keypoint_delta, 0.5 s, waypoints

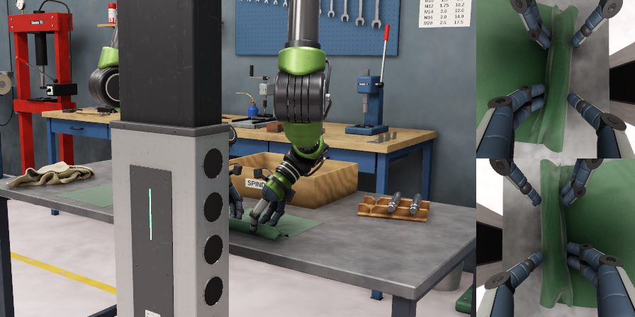R 58 435 1485, -37 91 21, 59 6 80, 33, tips 0 -26 145, 12 24 147, -12 25 146. L -23 434 1546, 31 90 -29, -60 -5 -80, 34, tips 0 27 146, 12 -25 147, -12 -24 147. Base. Camera 458, 0 17 99, 100 0 0

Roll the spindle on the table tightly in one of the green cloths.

R491503487513507519518494526t500500500i500500500m500500500 L491504488518505524513493517t500500500i500500500m500499501 B500500500
